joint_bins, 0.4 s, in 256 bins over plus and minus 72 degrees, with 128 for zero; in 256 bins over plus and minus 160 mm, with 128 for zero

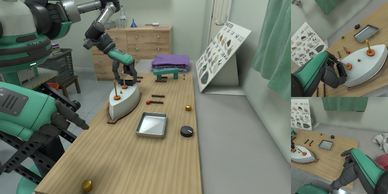R joints 117 100 -108 123 -75 54 -148, 416 -289 157, -16 57 -81, 98 1 -19, 72, tips 15 -12 123, 15 106 124, 7 44 74, -10 40 66, -21 39 60. L joints 115 42 -116 131 49 -74 100, 443 76 91, 3 0 -100, -100 -2 -3, 29, tips 16 -18 124, 13 -78 124, 6 -45 62, -10 -43 55, -22 -42 51. Torso joints 218. Base. Camera 669 -533 364, -21 85 -48, 98 21 -4

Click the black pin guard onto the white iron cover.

124 116 127 130 104 119 158 121 128 141 129 128 114 129 128 128 128 128 128 128 128 128 128 131 128 128 129 131 127 128 80 126 162 140 121 92 141 128 128 128 128 128 128 128 128 128 130 128 128 128
